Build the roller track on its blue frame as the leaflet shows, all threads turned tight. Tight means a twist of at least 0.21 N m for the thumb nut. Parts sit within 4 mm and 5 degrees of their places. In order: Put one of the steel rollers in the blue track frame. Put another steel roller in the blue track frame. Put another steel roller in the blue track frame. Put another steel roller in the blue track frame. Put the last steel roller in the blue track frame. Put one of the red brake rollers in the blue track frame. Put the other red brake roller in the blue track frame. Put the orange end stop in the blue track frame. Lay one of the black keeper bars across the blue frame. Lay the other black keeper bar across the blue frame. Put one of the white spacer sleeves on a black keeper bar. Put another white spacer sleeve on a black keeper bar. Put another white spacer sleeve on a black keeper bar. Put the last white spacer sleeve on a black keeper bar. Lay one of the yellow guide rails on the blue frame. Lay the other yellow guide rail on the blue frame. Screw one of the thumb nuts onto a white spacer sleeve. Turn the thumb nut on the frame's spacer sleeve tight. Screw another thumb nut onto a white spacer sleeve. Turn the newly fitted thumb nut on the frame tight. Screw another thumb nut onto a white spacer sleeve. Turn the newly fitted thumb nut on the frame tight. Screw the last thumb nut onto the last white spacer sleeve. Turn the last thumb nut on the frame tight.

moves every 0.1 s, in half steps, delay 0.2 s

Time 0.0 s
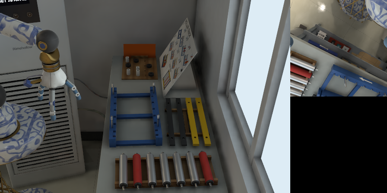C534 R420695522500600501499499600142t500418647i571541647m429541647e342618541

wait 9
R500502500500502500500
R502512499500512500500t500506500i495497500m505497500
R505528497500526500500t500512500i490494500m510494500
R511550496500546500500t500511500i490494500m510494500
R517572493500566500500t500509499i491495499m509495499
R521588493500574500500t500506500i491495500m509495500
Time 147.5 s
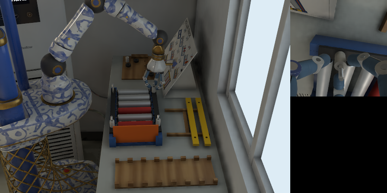C534 R511738627491600497471494404031t500477647i520512646m480512647e445637632

R467458583502486499500
R463480600501486497500
R460494603501486497500
R460504603502486499500
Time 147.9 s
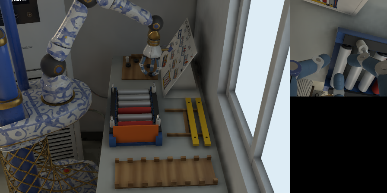C534 R505728643493600497480496402031t500477647i520512646m480512647e436632635

R462512602502486499500
R462516602503484498500
R459518602503482498500
R461520601503484498500
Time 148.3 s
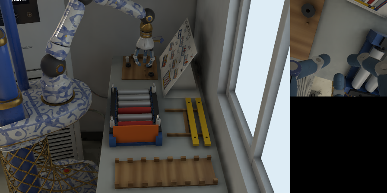C534 R497730665495600497490497401031t500477647i520512646m480512647e431633641

R462520602503484498500
R462520602503484498500
R461522601503484498500
R461522601503484498500
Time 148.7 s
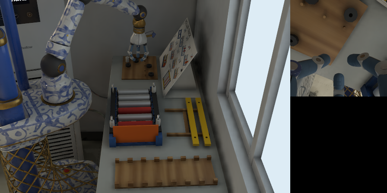C534 R489735687497600498502498400031t500477647i520512646m480512647e429636649

R461520601503486498500
R461522601502486496500
R463522597502486496500
R465524592503484498500
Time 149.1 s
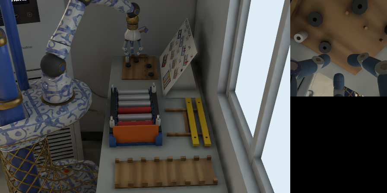C534 R481739708499600499513499401031t500477647i520512646m480512647e427643659

R470528577502488499500
R481528548502492499500
R491526521
R499514505
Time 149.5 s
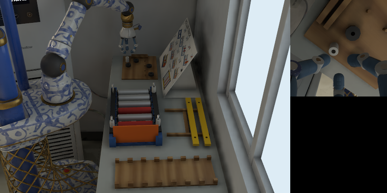C534 R475745724500600499522499402031t500477647i520512646m480512647e426651667

R500504500
hold
hold
R502512499
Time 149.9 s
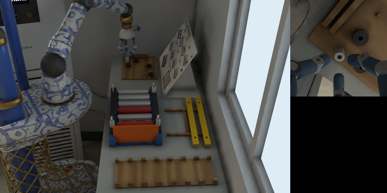C534 R475747724500600500522500403031t500477647i520512646m480512647e426652668

R502526499
R502538499
R501540497
R501534497
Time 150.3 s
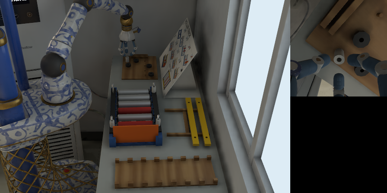C534 R475753724500600500522500403031t500477647i520512646m480512647e427653669

R500526500
R500514500
hold
hold
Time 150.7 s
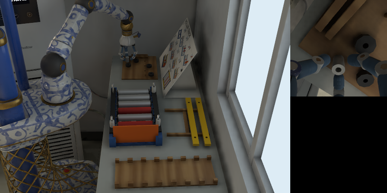C534 R475757724500600500522500403031t500477647i520512646m480512647e428656670

hold
Rt500503500i498498500m503498500
Rt500506500i493496500m505497500
Ri496497500m505497500
Rt500506500i496497500m505497500
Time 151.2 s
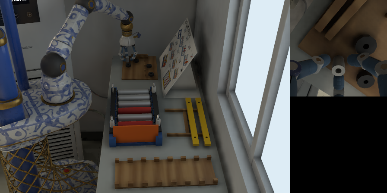C534 R475757724500600500522500403026t500480647i518511647m482511647e428656670

Rt500501499i499499499m502499499
Rt500504498i495497498m506496497
R500496500t500506497i492496497m507495496
R500482500i493496497
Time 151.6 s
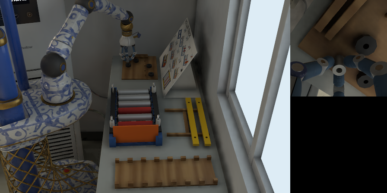C534 R475757724500600500522500403018t500483646i515509646m486509647e428656670

R500466493
R495456459500492500500m507497497
R490454423500484500500
R487456401500480500500
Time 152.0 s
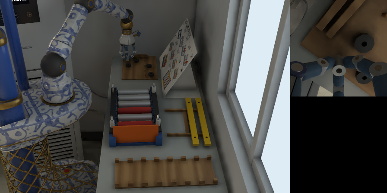C534 R475753723500600500523500403015t500485646i514508646m486508646e426651667

R484460396500478500500
R485462393500478500500
R487462392498478501500
R487464392497478499500
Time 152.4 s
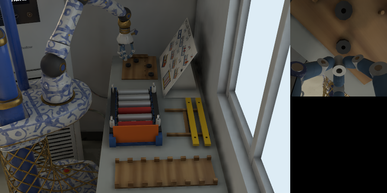C534 R472743700500600502538501408015t500485646i514508646m487508646e422635652

R487466392497478499500
R484466392498478501500
R486468391498478501500
R486470391497478499500
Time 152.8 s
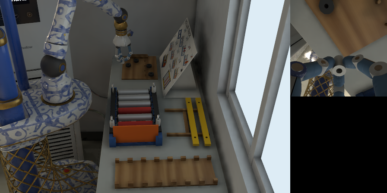C534 R469737681501600501551501414015t500485646i514508646m487508646e417625635

R486472391497478499500
R487474388497478502500
R487476388497478502500
R487478388498478501500
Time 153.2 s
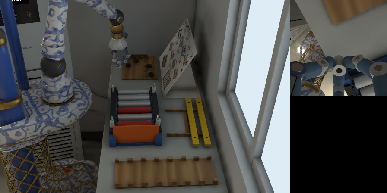C534 R466731658501600501564500423015t500485646i514508646m487508646e410619618

R486478391497480499500
R487482397497480499500
R489486407498480501500
R492494433498486501500
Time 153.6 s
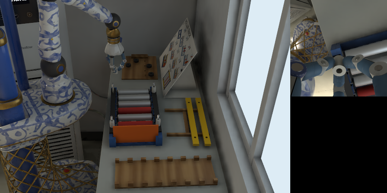C534 R462726633501600501576500435015t500485646i514508646m487508646e400618604

R496500461
R499502482
hold
hold
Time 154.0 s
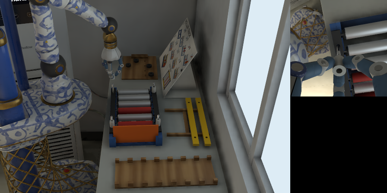C534 R461725623500600501580500440015t500485646i514508646m487508646e396618599

hold
hold
hold
R501510502
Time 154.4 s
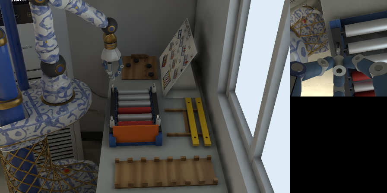C534 R461725623500600501580500439015t500485646i514508646m487508646e396618599

R499520503499498498500
R499522503
R498518501
R500516500
R500516500
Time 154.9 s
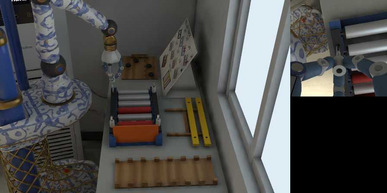C534 R461729623501600500580499440015t500485646i514508646m487508646e399618602

R500514500t500504499i493497497m506496497
R500512500
hold
hold
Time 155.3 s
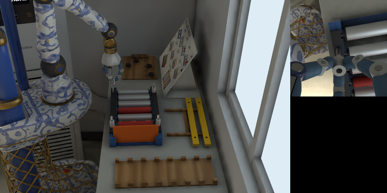C534 R461732623501600500580499440015t500485646i514508646m487508646e400618603

hold
R500504500502500503500
R500512500505502504500
R500528500
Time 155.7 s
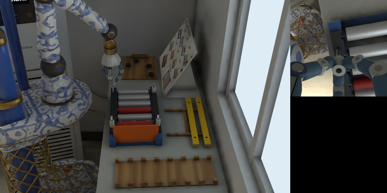C534 R461733623501600500580499440015t500485646i513508646m486508646e401618604

R500540500501500502500
R500544500
R500540500
R500530500
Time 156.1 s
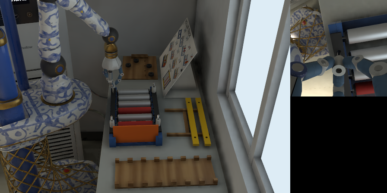C534 R461739623499600502580502440015t500485646i513508646m486508646e407618610

R500520500
hold
R498502501
hold
